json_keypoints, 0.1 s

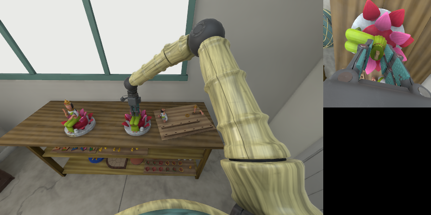R 821 -60 144, -1 1 -100, 92 -38 -1, 30. Base. Head -19 38. Camera 132 -29 703, 75 -25 -61, -32 -95 0
{"arm": {"points": [822.6, -61.6, 263.6, 798.3, -50.5, 143.9, 844.5, -69.5, 143.2]}, "base": [0.0, 0.0, 0.000], "head": [-0.329, 0.660]}

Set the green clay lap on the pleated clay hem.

{"arm": {"points": [823.1, -61.8, 258.3, 803.8, -52.9, 138.6, 839.5, -67.5, 138.0]}}
